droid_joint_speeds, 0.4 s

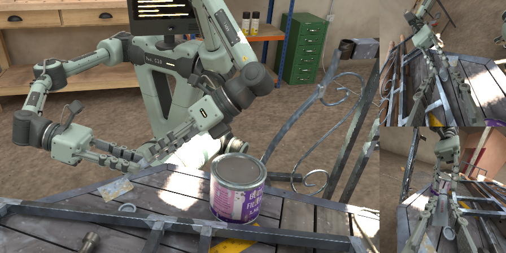R joints 90 -2 -86 50 -19 64 -87, 556 287 98, -40 89 -23, 89 44 12, 26. L joints 153 -1 130 105 71 86 -166, 525 333 126, 47 -60 -64, -86 -15 -49, 39. Torso joints 154. Camera 909 682 505, -70 -49 -52, -58 82 0

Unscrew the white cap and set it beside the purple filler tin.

[0.00, 0.00, 0.00, 0.00, 0.00, 0.00, 0.00, 1.00, -0.02, -0.01, 0.03, 0.01, 0.03, -0.02, -0.01, 1.00, 0.000]
